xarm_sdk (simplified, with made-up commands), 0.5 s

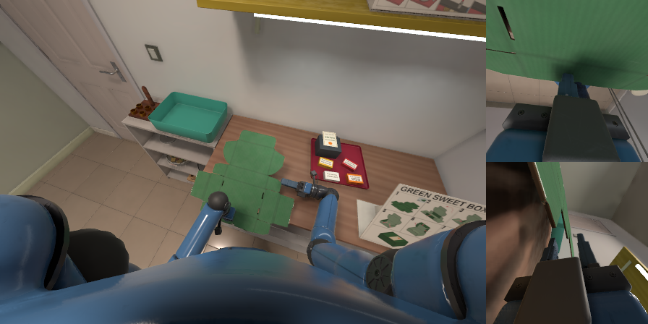R 474 -178 933, 27 96 1, -38 10 92, 40. L 305 93 849, -1 -6 -100, -26 -96 6, 0. Base. Camera 100 3 1660, 55 3 -83, 5 -100 0
right.set_servo_cartesian([474.0, -178.0, 933.4, 89.7, 23.2, 164.0])
right.set_gripper_position(362)
left.set_servo_cartesian([305.5, 92.8, 849.2, 176.4, -0.3, -14.9])
left.set_gripper_position(0)
base.move(0.0, 0.0, 0.0)

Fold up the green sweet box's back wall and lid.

right.set_servo_cartesian([494.2, -99.4, 936.6, 95.9, 23.9, 179.0])
left.set_servo_cartesian([305.8, 92.9, 848.6, 176.3, -0.3, -14.9])
left.set_gripper_position(3)
base.move(-0.1, -0.1, 0.0)
